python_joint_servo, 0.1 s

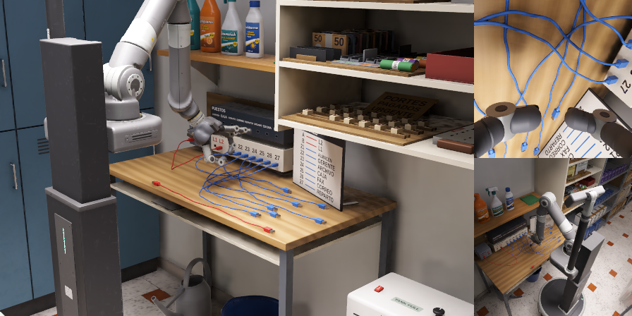R joints -15 36 2 143 59 -44 -26, 501 8 917, 53 -29 -79, 85 17 51, 22, tips 0 -24 157, 30 125 157, 0 22 160, -30 124 157. Torso joints 851. Camera -932 -1673 1544, 63 72 -27, 75 -66 0
arm.servo_j([-0.255, 0.620, 0.042, 2.496, 1.037, -0.764, -0.455])
arm.gripper.move(0.022)
arm.move_thumb(0.000, -0.024, 0.157)
arm.move_index(0.030, 0.125, 0.157)
arm.move_middle(0.000, 0.022, 0.160)
arm.move_ring(-0.030, 0.124, 0.157)
torso.move(0.851)

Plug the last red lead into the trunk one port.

arm.servo_j([-0.223, 0.644, 0.042, 2.512, 1.139, -0.821, -0.192])
arm.move_thumb(0.000, -0.023, 0.157)
arm.move_ring(-0.030, 0.124, 0.158)
